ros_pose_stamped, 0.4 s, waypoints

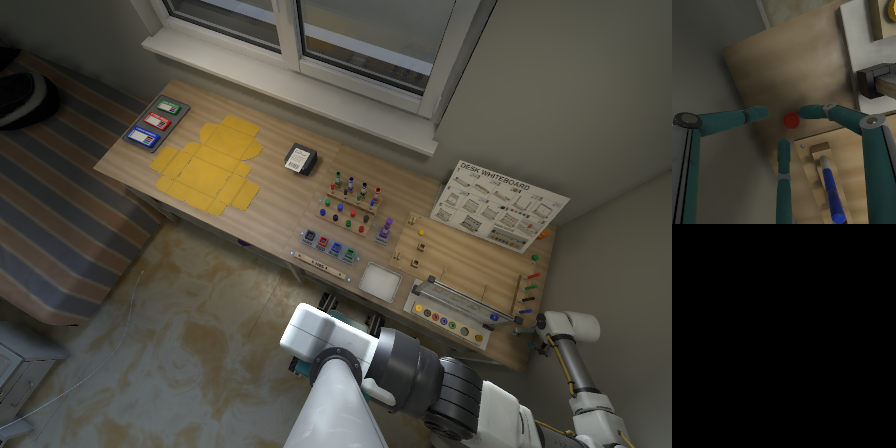R 327 -619 67, -6 -8 -100, 77 64 -10, 39, tips 0 -26 199, 22 13 200, -23 13 199. Base. Camera 22 10 1253, 33 16 -93, 42 -91 -1
pose: {position: {x: 0.3265, y: -0.6191, z: 0.0669}, orientation: {x: -0.424, y: -0.904, z: 0.049, w: 0.011}}
gripper: {position: 0.0389}
thumb: {thumb_x: 0.0000, thumb_y: -0.0256, thumb_z: 0.1994}
index: {index_x: 0.0224, index_y: 0.0129, index_z: 0.1999}
middle: {middle_x: -0.0227, middle_y: 0.0130, middle_z: 0.1995}
base: {forward: 0.0000, left: 0.0000, turn_left: 0.000}

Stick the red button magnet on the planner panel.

pose: {position: {x: 0.3498, y: -0.6188, z: 0.0401}, orientation: {x: -0.491, y: -0.870, z: 0.050, w: 0.005}}
gripper: {position: 0.0388}
thumb: {thumb_x: 0.0000, thumb_y: -0.0249, thumb_z: 0.1994}
index: {index_x: 0.0223, index_y: 0.0129, index_z: 0.1999}
middle: {middle_x: -0.0228, middle_y: 0.0132, middle_z: 0.1993}
base: {forward: -0.0001, left: 0.0000, turn_left: 0.000}
